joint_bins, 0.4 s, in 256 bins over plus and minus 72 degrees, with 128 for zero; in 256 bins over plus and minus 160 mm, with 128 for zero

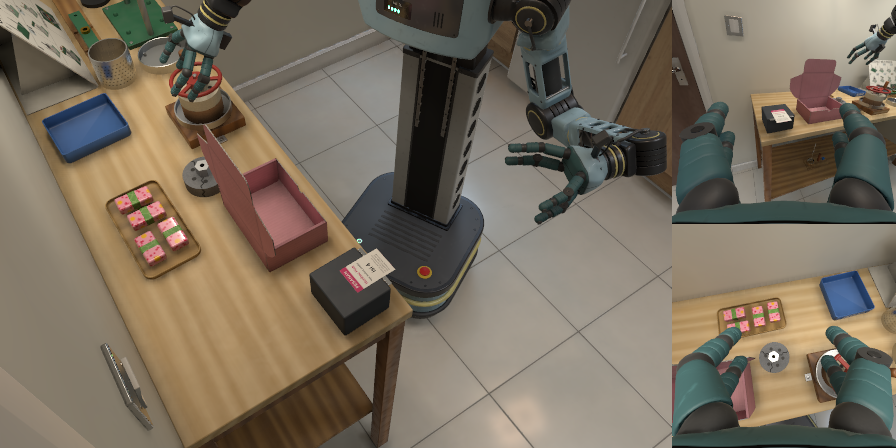R joints 102 67 -88 122 -120 98 -3, 506 -330 282, 51 -39 -76, -60 -80 0, 88, tips 19 -52 131, 19 52 131, -19 52 131, -19 -52 131. L joints -8 14 55 118 -76 93 -143, 389 362 245, 70 -71 -7, -71 -70 6, 112, tips 19 66 131, 19 -66 131, -19 -66 131, -19 66 131. Torso joints 735. Base. Camera 1146 449 1070, -50 -33 -81, -52 85 -2

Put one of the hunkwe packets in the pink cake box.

128 128 128 128 128 128 128 200 128 128 128 128 128 128 128 128 128 128 128 128 128 128 128 128 128 128 128 255 128 128 128 128 128 128 128 128 128 128 128 128 128 141 57 140
